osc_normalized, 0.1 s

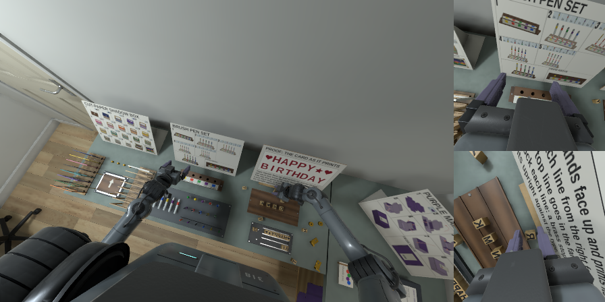R 347 -261 46, 6 25 -97, 97 -22 0, 33. L 312 300 229, 67 0 -74, 0 -100 0, 94. Base. Camera 210 14 1004, 30 8 -95, 26 -97 0

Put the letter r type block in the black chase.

[-0.003, -0.002, -0.023, 0.000, 0.000, 0.000, 0.30, 0.000, 0.000, 0.000, 0.000, 0.000, 0.000, -1.00, 0.000, 0.000, 0.000]
